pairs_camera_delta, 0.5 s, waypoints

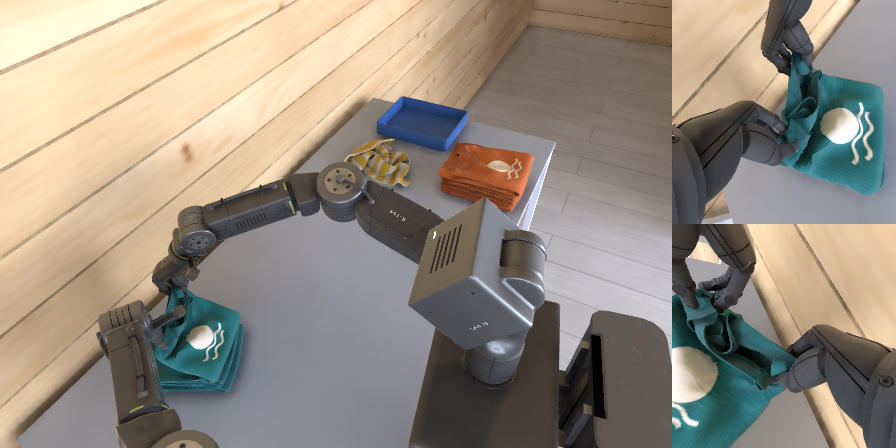R -345 156 1060, 13 73 67, -99 11 8, 4, tips 12 28 105, 18 44 106, 7 45 106, -10 38 102, -24 40 92. L -350 242 968, 21 72 66, 60 44 -67, 1, tips 18 -35 103, 20 -50 105, 3 -46 105, -10 -41 100, -24 -73 92. Base. Camera 981, -5 -73 -68

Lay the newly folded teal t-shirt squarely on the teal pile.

R: position x=-10 y=+11 z=+11 rotation rx=+0.0 ry=+0.6 rz=-0.1 grip=-4 thumb thumb_x=+5 thumb_y=+36 thumb_z=-18 index index_x=-3 index_y=-21 index_z=-10 middle middle_x=-3 middle_y=-11 middle_z=-6 ring ring_x=+1 ring_y=-4 ring_z=-2 little little_x=+0 little_y=+0 little_z=+0 | L: position x=-10 y=+11 z=+11 rotation rx=+0.2 ry=+0.6 rz=-0.3 grip=-1 thumb thumb_x=-1 thumb_y=-26 thumb_z=-14 index index_x=-3 index_y=+16 index_z=-6 middle middle_x=+1 middle_y=+10 middle_z=-5 ring ring_x=+0 ring_y=+0 ring_z=+0 little little_x=+0 little_y=+0 little_z=+0 | base forward=+0 left=+0 turn_left=+0.0
